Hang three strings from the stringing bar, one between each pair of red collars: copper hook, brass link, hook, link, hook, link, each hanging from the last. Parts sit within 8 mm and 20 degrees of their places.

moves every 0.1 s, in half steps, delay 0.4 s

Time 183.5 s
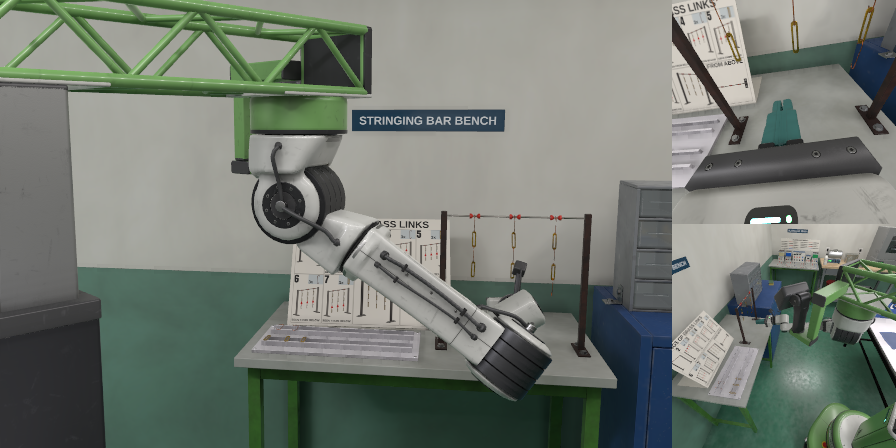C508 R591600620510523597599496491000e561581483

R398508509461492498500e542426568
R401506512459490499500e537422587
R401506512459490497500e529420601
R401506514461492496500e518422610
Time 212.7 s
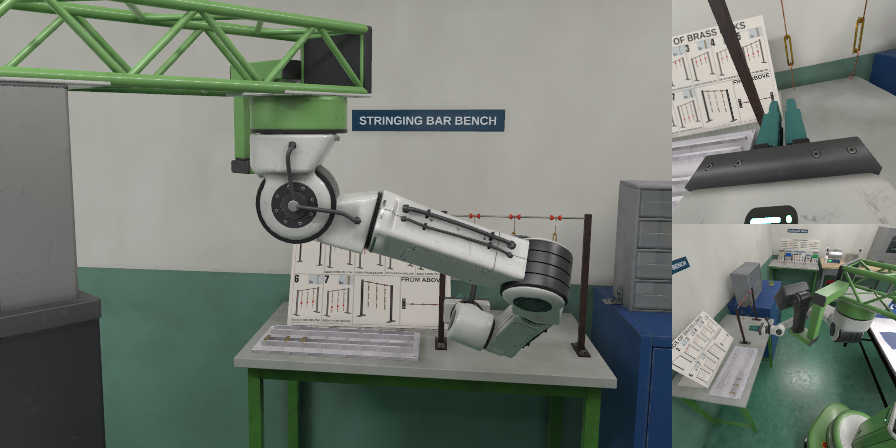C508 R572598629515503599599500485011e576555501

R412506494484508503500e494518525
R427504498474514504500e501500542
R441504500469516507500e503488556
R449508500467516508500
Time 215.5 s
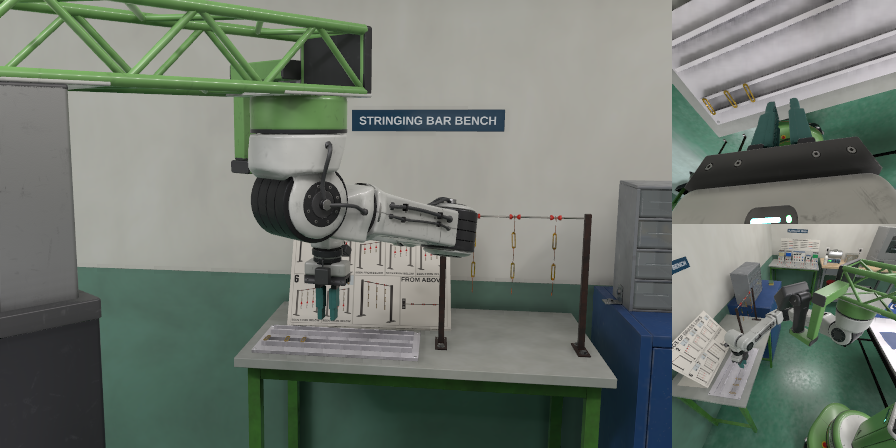C508 R495609627500600498596500473019e553547562

R467526510490494502500
R479526510496498501500
R489520508
R495512505
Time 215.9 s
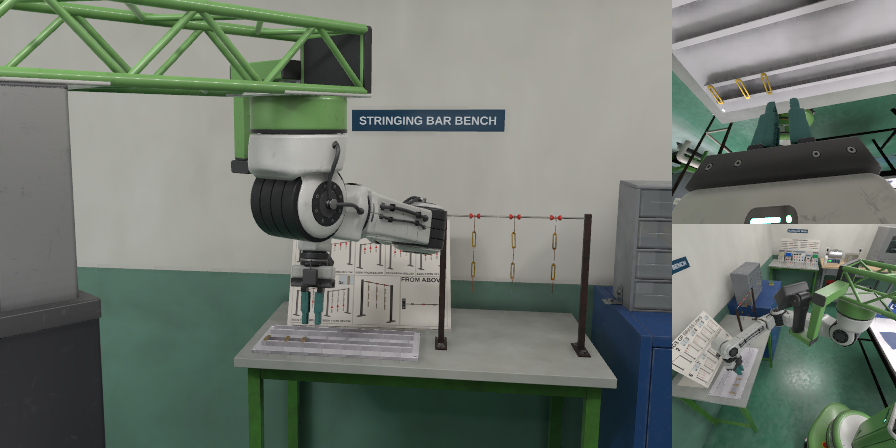C508 R485613629496597477599500483019e540548573

hold
hold
hold
R500506500
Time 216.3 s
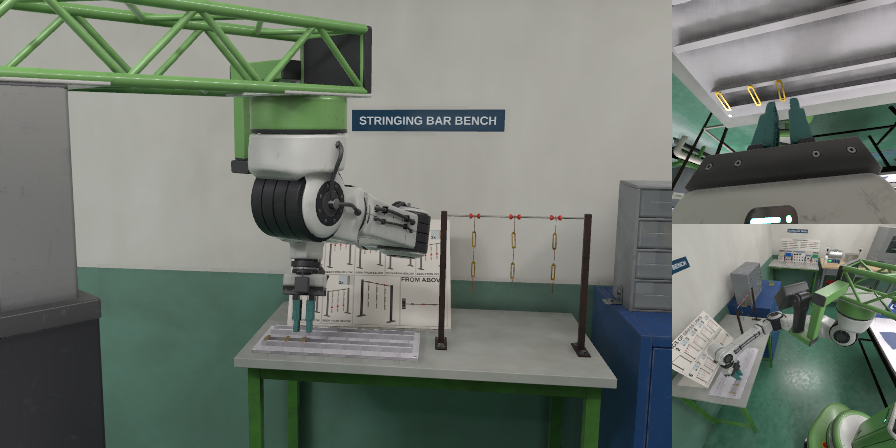C508 R481618631496596474599500485019e533551577

R500512500
R500516498
R500514500
R500512500e498498502
R500510500
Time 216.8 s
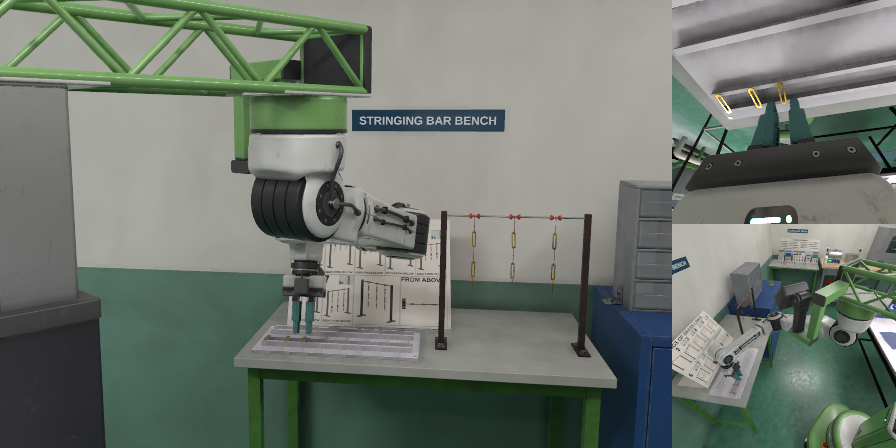C508 R481619631496597474599500485019e533551577

R502506500
R500504500
R500502500
hold
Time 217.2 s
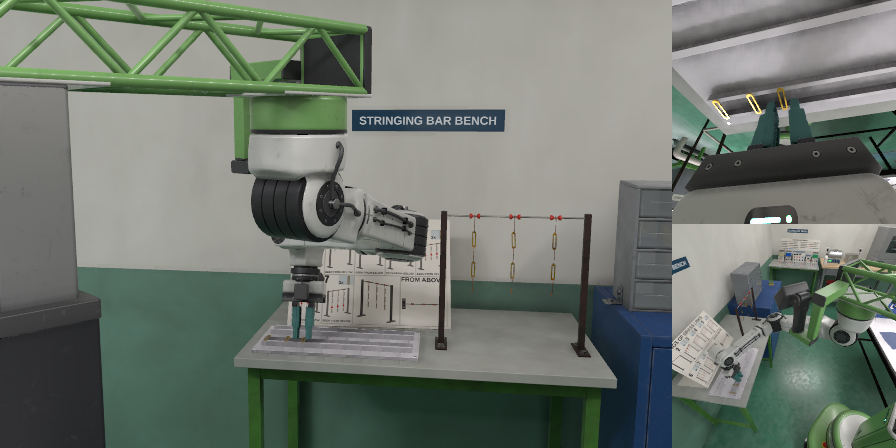C508 R481622631496597474599500485019e532552577

R500500500500500500482
hold
hold
hold
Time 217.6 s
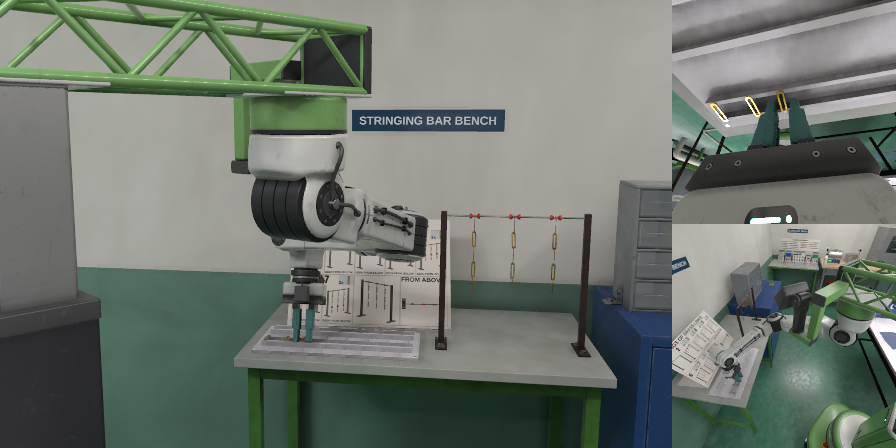C508 R481623631496597474599500485019e532552577

hold
hold
R500496500
R502486500
R506472499
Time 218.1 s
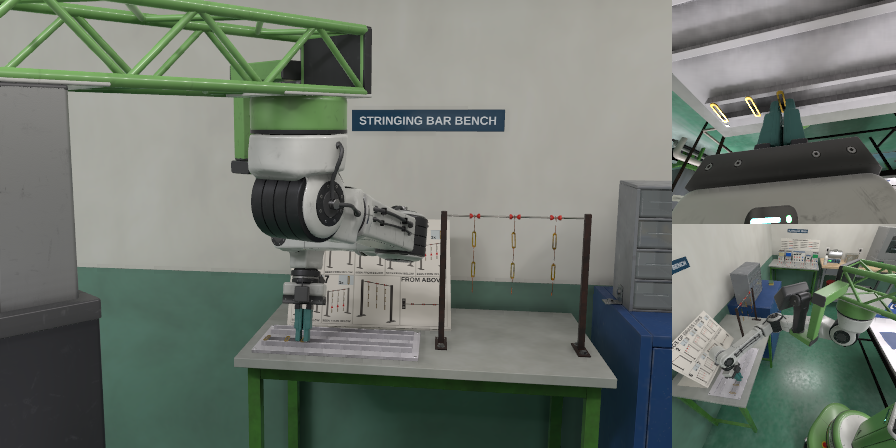C508 R481623631496597474599500485008e532553577

R518458497
R533448492502502500500
R555446487510506498500
R574446484516510497500e577472451
R590454481521514494500e587472435
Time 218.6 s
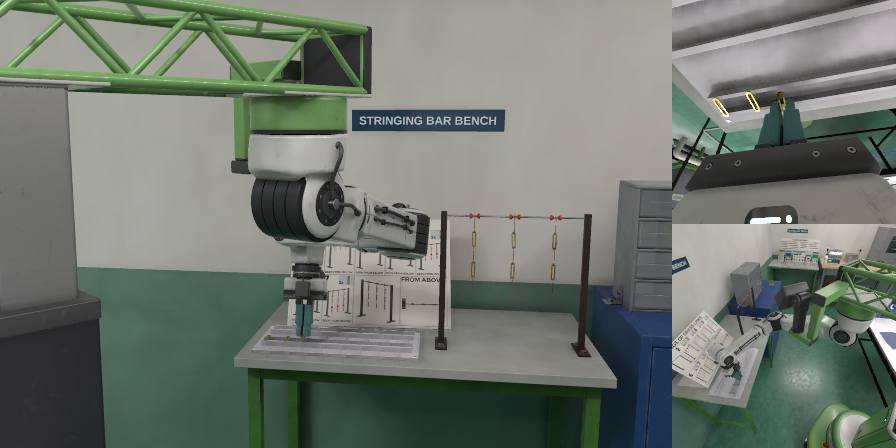C508 R482619631496597474599500485008e533551577

R598460480527518493500
R602470479531518491500
R602476481533518490500
R598482482533516489500
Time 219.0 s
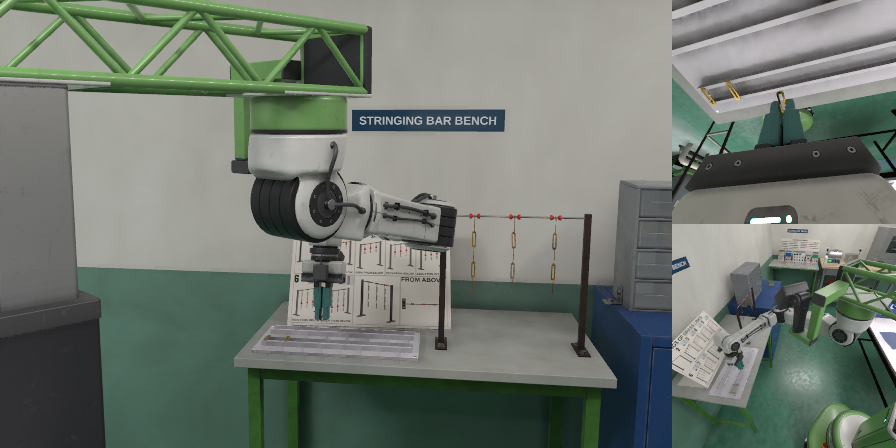C508 R495608628496598483598500480008e545546570

R597486484533514489500
R595492484534514486500e546504411
R593492487534512486500e540510408
R593494487534508484500e532516410
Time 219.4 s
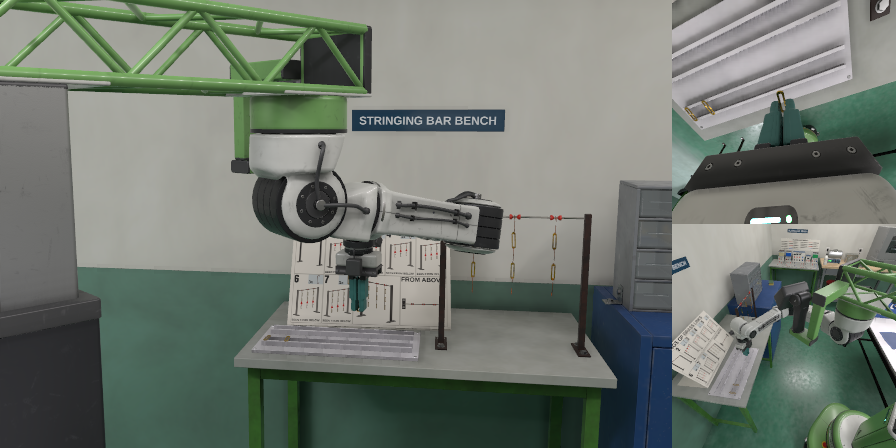C508 R516602624502600506594500467008e562544552

R593496489536506484500
R593498489536502484500
R593498489536500482500
R594500491536496482500
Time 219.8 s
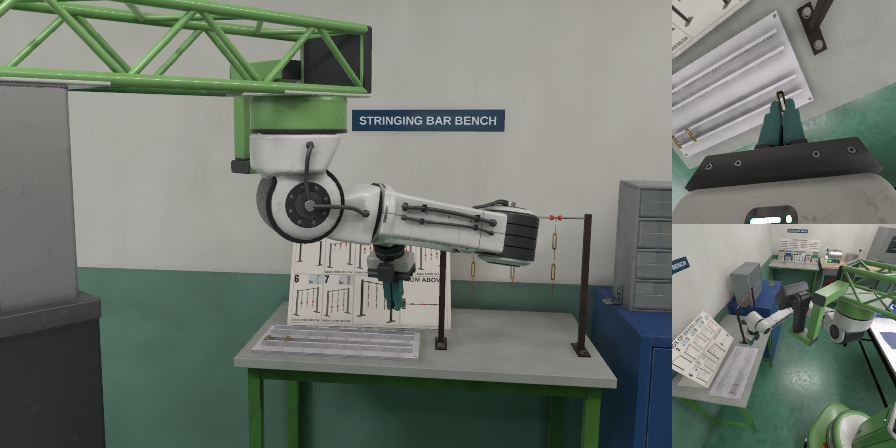C508 R536600621513595530591500458008e572545533

R594500493536494484500
R594502494536490486500
R595502496536488486500
R597504498534486486500
